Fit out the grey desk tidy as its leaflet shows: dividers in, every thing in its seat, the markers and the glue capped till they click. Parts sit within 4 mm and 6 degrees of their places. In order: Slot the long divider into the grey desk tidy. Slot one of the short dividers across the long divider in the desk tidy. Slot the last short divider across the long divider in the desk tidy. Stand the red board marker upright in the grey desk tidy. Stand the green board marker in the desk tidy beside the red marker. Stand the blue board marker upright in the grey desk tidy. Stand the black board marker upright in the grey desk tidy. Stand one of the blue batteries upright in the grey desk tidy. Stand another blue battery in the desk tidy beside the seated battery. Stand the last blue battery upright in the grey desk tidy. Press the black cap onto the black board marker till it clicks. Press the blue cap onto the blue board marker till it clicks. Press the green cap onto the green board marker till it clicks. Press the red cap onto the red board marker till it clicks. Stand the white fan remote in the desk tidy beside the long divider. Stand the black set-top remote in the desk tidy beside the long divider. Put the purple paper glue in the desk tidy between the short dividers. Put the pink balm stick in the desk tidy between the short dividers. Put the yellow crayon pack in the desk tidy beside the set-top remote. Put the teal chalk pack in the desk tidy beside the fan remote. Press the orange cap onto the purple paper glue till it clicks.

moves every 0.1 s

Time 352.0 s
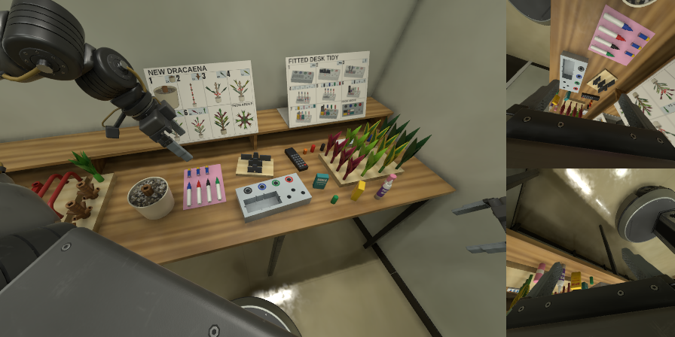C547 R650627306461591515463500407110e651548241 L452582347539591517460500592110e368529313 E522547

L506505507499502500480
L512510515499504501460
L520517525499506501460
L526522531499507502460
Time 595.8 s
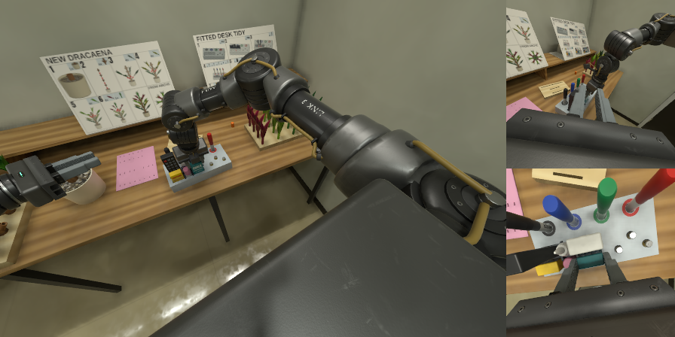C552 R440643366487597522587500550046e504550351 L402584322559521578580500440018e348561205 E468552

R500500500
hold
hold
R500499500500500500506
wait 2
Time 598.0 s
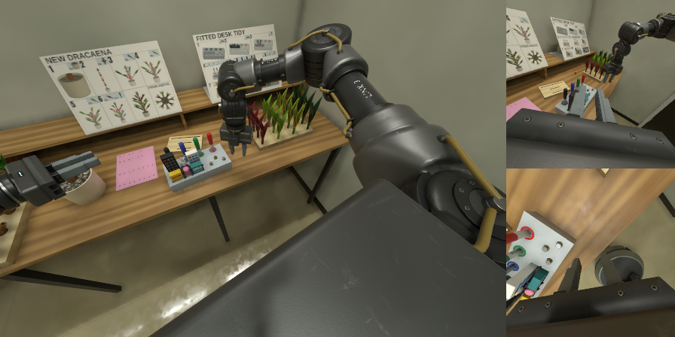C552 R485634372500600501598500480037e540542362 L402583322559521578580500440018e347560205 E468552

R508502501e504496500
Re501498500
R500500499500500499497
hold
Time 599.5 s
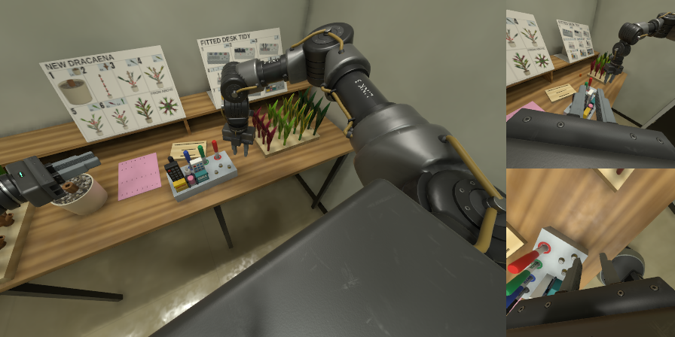C552 R486635372500600500598500478034e541542363 L402584322559521578580500440018e348561206 E468552

B561500501
B557500501
B550500500
B539500500
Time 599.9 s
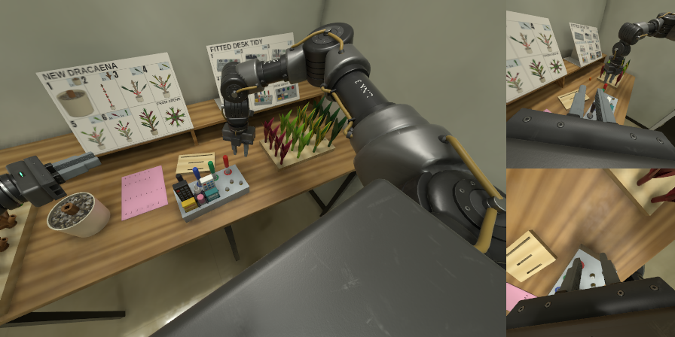C552 R486635372500600500598500478034e541542362 L402584322559521578580500440018e348561205 E468552

B524500500
hold
hold
hold
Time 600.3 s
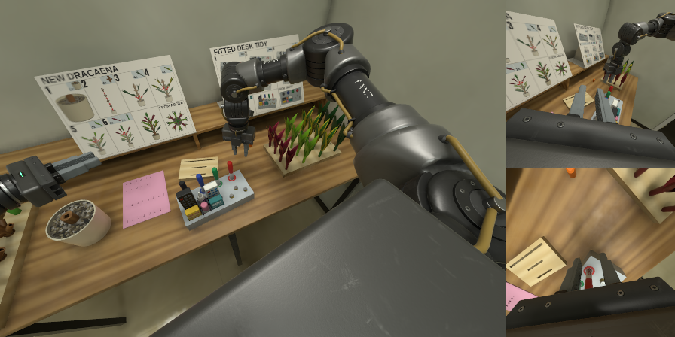C552 R486635372500600500598500478034e541542362 L402584322559521578580500439018e348561205 E468552

R501499499
hold
hold
hold
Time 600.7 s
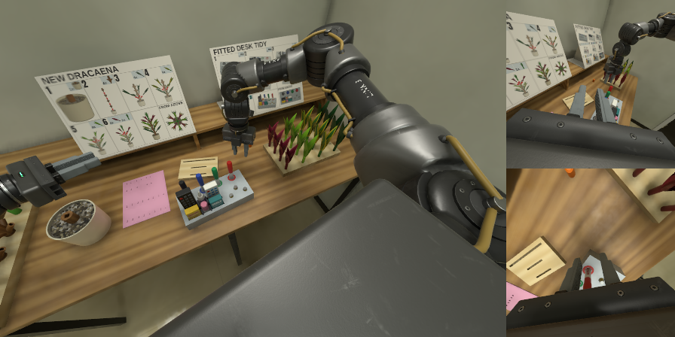C552 R486635372500600500598500478034e542542362 L402584322559521578580500440018e348561205 E468552

hold
R503498511502499500500
R504497526505497500500
R507495543508495500500
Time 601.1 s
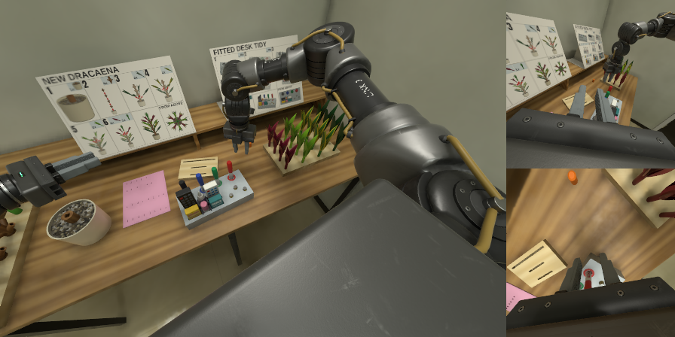C552 R487634377500600503598500479034e542542363 L402584322559521578580500440018e348561206 E468552

R509493553510493500500
R512495560511493499500
R512500561511493499500
R511513556510494498500
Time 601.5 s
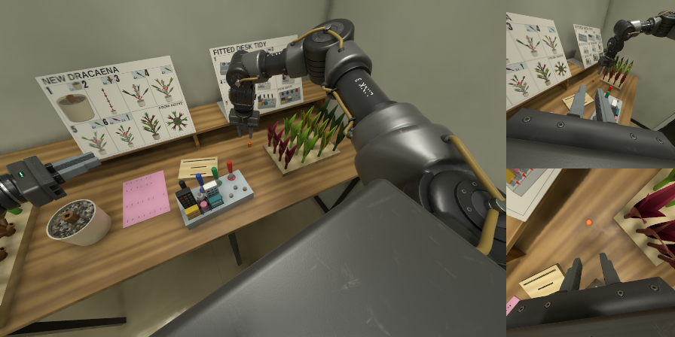C552 R491633399500599517599502489034e541541363 L402584322559521578580500440018e348561206 E468552

R510526546509495498500
R507540531506497498500
R505546519504498499500
R502541508
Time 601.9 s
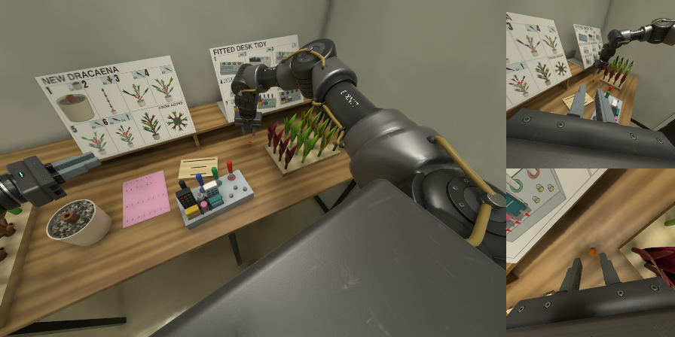C552 R494646413501597525600500494034e536551362 L402584322559521578580500440018e348561205 E468552

R501530503
R500516500
R501506499501500500500
hold
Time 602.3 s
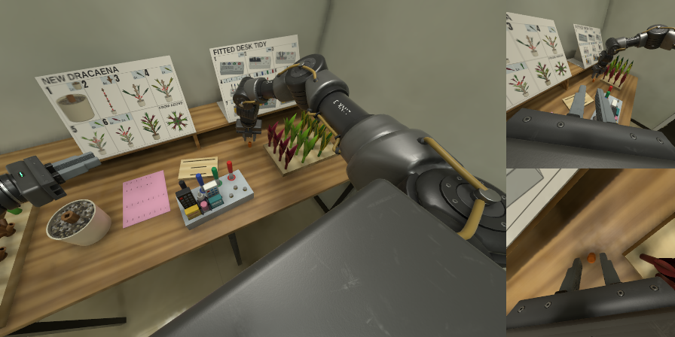C552 R494654414501597526600500494034e535557362 L402584322559521578580500440018e348561205 E468552

R500500500
hold
hold
R500509500
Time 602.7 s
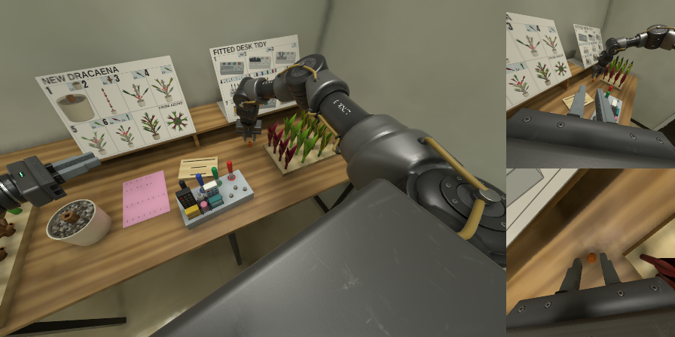C552 R494654414501597526600500494034e535557362 L402584322559521578580500440018e348561205 E468552

R500518500
R500523500
R500519501500500500467
R500512500
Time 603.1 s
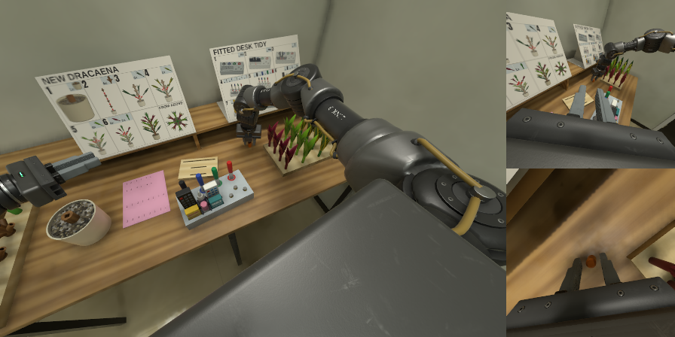C552 R494662414501597526600500494031e532563361 L402584322559521578580500440018e348561205 E468552

hold
hold
R500499500
R500494501e499492501
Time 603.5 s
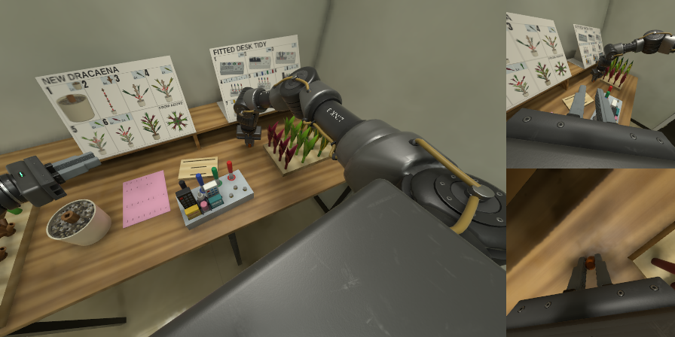C552 R494663414501597526600500494017e532564361 L402584322559521578580500440018e348561206 E468552

R499487499500499500500
R494473493500495500500
R487462485499489499500
R479458473499480500500
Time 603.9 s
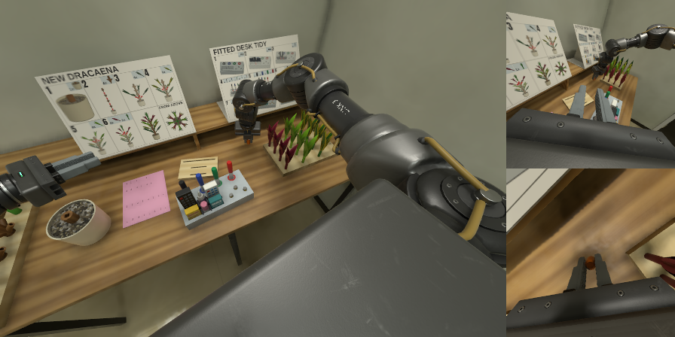C552 R492653412500597526600500502017e534555362 L402584322559521578580500440018e348560205 E468552

R473463461499472500500
R472468453499468501500e519477502
R473471451499467501500e515481501
R474473451499467502500e510481500
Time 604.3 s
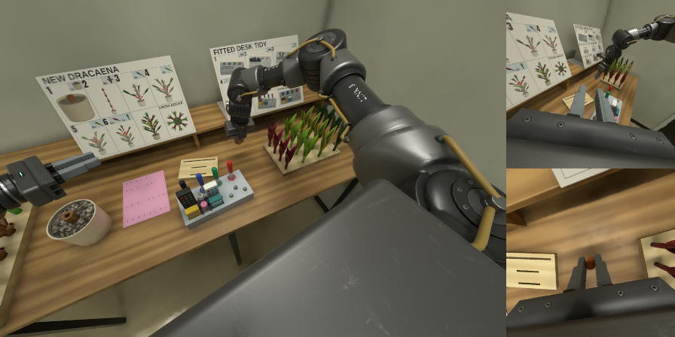C552 R481640395489597523591501541017e541544363 L402584322559521578580500440018e348561206 E468552

R474473450499467501500e504478498
R473474448499466501500e500479497
R473474448500466501500e495479496
R474474447500466501500e491478495
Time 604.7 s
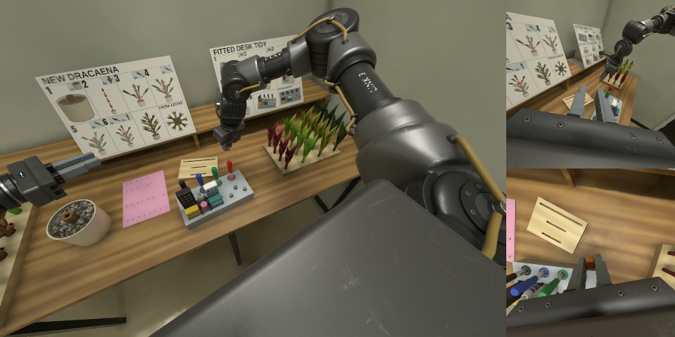C552 R471629375478596515563502578017e541535362 L402584322559521578580500440018e348561205 E468552

R476476446500467500500
R477479444500467500500
R477484443500467500500
R478491441500466499500
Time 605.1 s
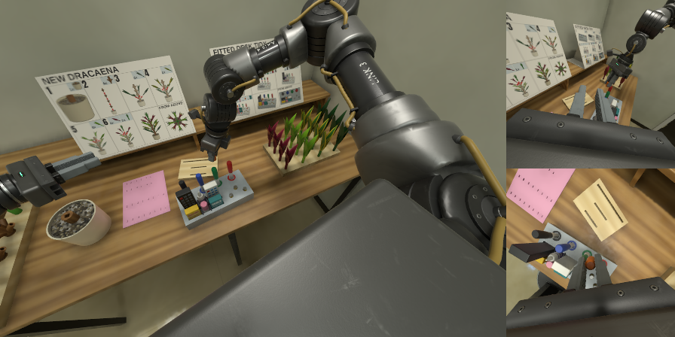C552 R461621352474596505522501598017e535528359 L402584322559521578580500440018e348561206 E468552

R478499442500467499500
R480512448500471499500e466503492
R482523457500476500500e467512493
R487526473500485500500
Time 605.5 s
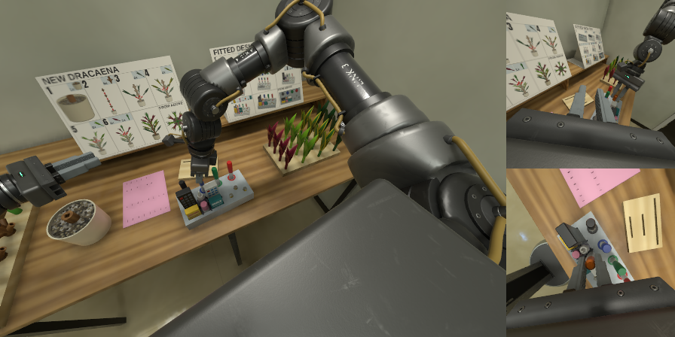C552 R453624331475597495481500598017e522529356 L402584322559521578580500440018e348561206 E468552

R492523486500493500500
R496514496
R499506499
hold
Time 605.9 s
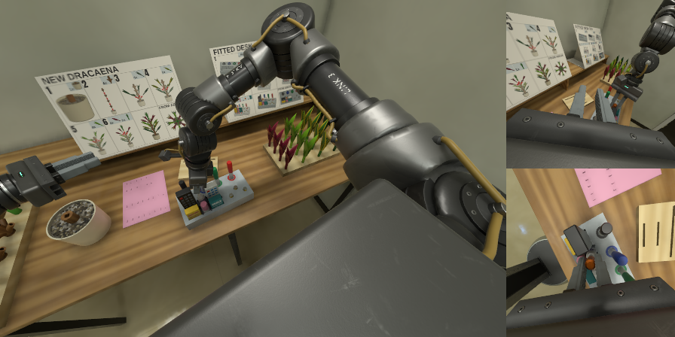C552 R451631328475597493475500597017e517534355 L402584322559521578580500440018e348560205 E468552

hold
hold
R500505500
R500510500
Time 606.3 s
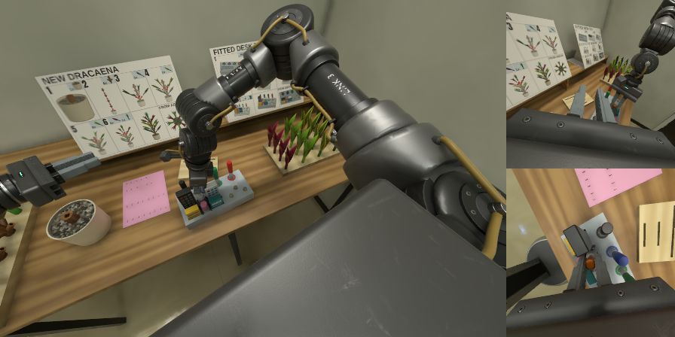C552 R451632328475597493475500597017e517534355 L402584322559521578580500440018e348561206 E468552

R500513499
R500513500
R500512500
R500510500
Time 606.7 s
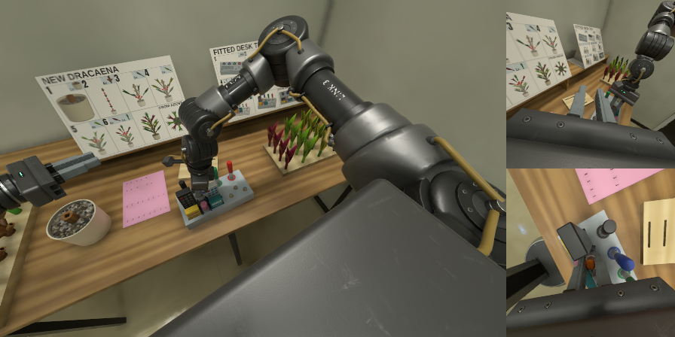C552 R451637328475597493475500597017e516538356 L402584322559521578580500440018e348561205 E468552

R500508500
R500508499
R501509500
R500511500
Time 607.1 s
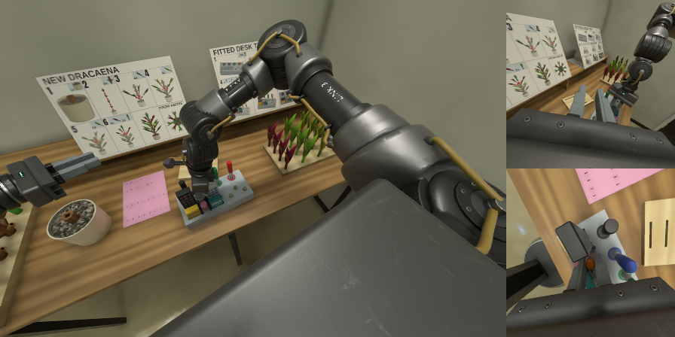C552 R451638328475597494475500597017e515540356 L402584322559521578580500440018e347561206 E468552

R500512500
hold
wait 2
R501505501
R501499501
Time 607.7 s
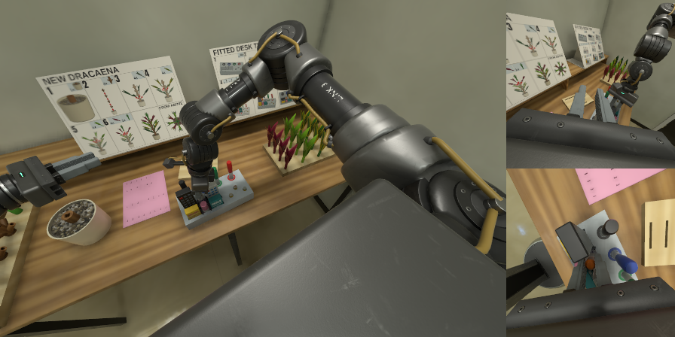C552 R450638328475597494475500597017e516540356 L402584322559521578580500440018e347561206 E468552

R500498501
R501498500500500500510
hold
R501499499
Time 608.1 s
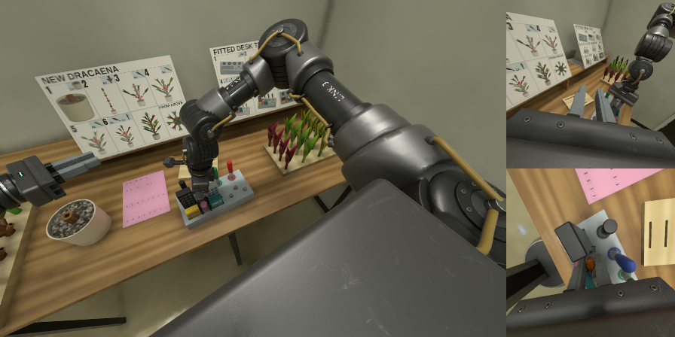C552 R451638328475597493475500597019e516540356 L402584322559521578580500440018e348560206 E468552

hold
R500498500
R500488500
R500475500
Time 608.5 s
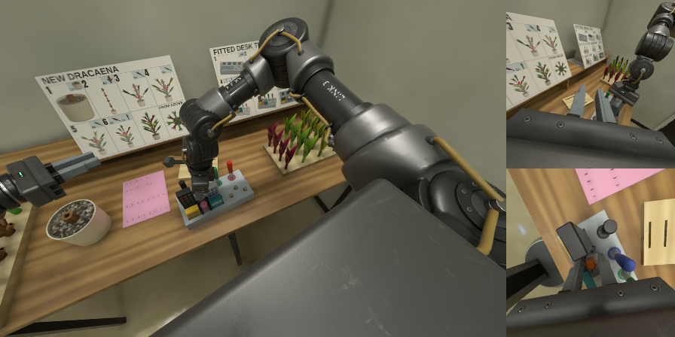C552 R451636327475597493475500597027e517538356 L402584322559521578580500440018e348560205 E468552

R500460500e506468496
R500450500e510460495
R500441500e512456492
R501436500e515455491
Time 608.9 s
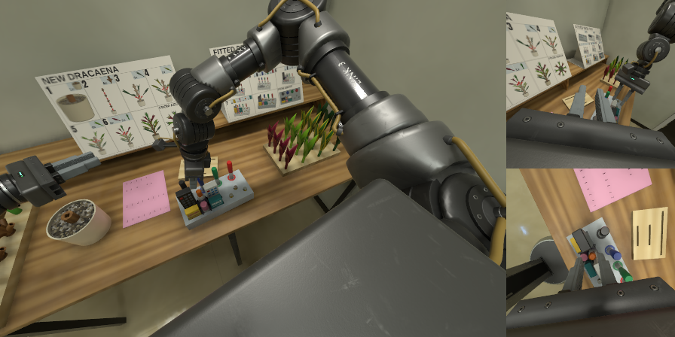C552 R451620327475596493475500597027e520524354 L402584322559521578580500440018e348561205 E468552

R503436500e517456489
R504440500e517460488
R505454500e515470490
R505468500
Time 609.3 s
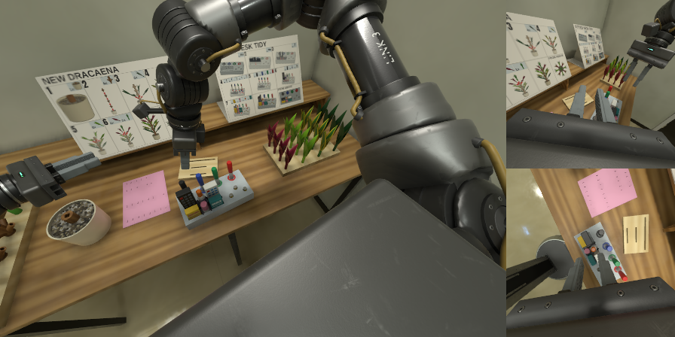C552 R452594328475597494475500597027e527508350 L402584322559521578580500440018e348561206 E468552

R503484500
hold
hold
hold
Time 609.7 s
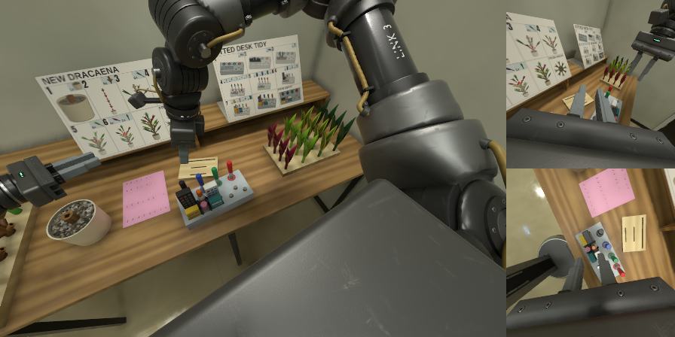C552 R453590327475597493475500597027e529506349 L402584322559521578580500440018e348561205 E468552

hold
R500500500500499500540 L500500500500500500540
R500500500500499500540 L500500500500500500540
R500500500500500500540 L500500500500500500540
R500500500500501500538 L500500500500500500540
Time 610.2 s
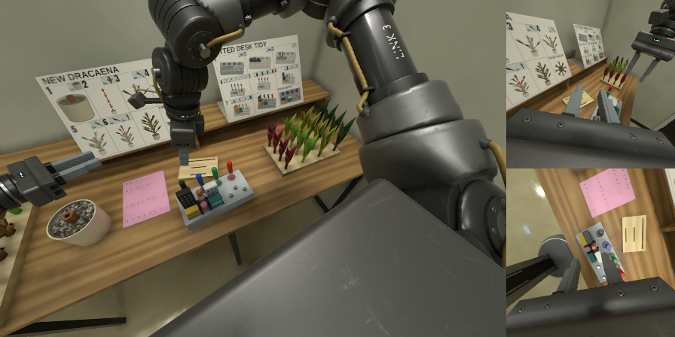C552 R453590327475597493474500597047e528506349 L402584322559521578580500440035e348561205 E468552

L500500500500500500534
hold
hold
hold
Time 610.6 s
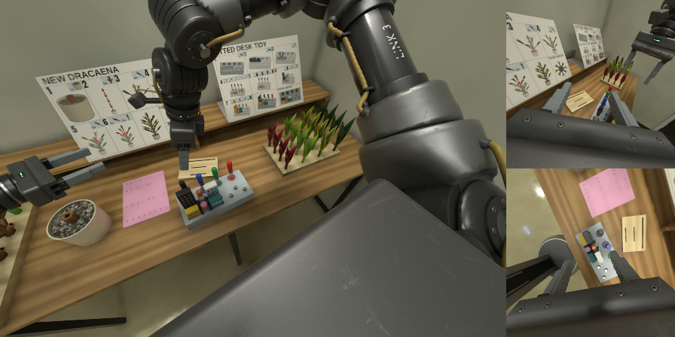C552 R453590328475597493475500597070e528506349 L402584322559521578580500440069e348561206 E468552

hold
hold
hold
hold
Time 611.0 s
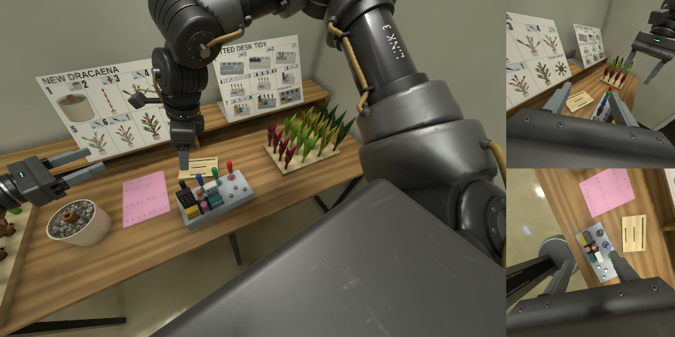C552 R453590328475597493475500597070e528506349 L402584322559521578580500440069e348561206 E468552

hold
hold
hold
hold
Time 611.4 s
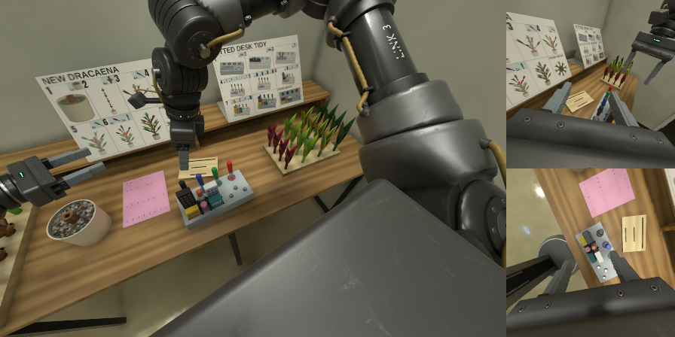C552 R453590328475597493475500597070e528506349 L402584322559521578580500440069e348561206 E468552

done
